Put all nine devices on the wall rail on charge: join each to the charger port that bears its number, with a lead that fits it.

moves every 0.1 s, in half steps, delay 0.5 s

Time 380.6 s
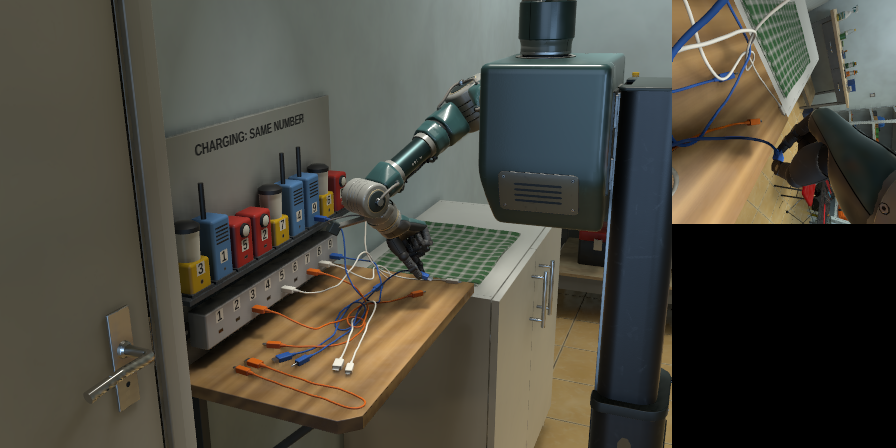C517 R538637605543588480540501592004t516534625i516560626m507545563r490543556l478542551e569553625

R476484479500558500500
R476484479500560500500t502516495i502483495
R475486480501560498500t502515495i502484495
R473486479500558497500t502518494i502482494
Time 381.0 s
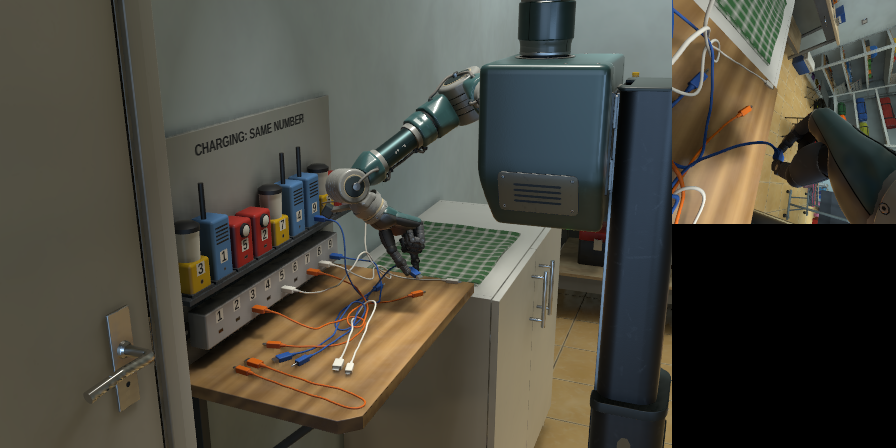C517 R533634600529589466576500565004t515534625i516561626m507545563r490543556l478542551e566549625

R470488479498558499500t502516495i503484495
R470488479497558500500t501515495i502485495
R472490481496560499500t502518494i503482493
R469490481494560501500t502520493i503479492
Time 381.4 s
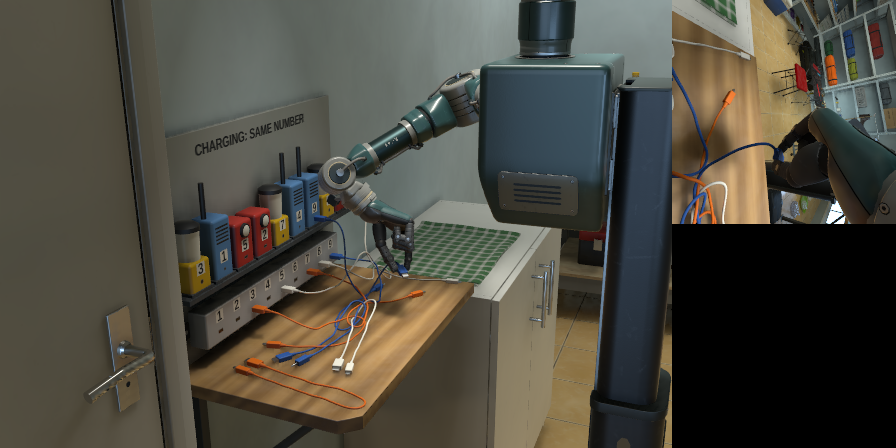C517 R526630595510590457598499520004t515534625i516561626m507545563r490543556l478542551e567551625

R468492480496558502500t503523492i504477491
R468492480496558502500t503525490i504475490
R465494480493558502500t504527488i505473488
R465496483493558505500
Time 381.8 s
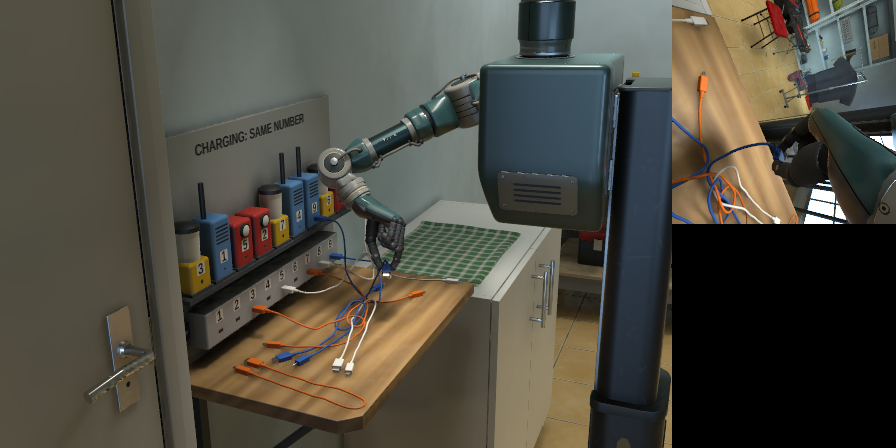C517 R519628591491589455597497476004t514534625i515561626m507545563r490543556l478542551e570552625

R464498482493560505500
R464500482494560508500
R461502482495558509500
R458504482495558509500
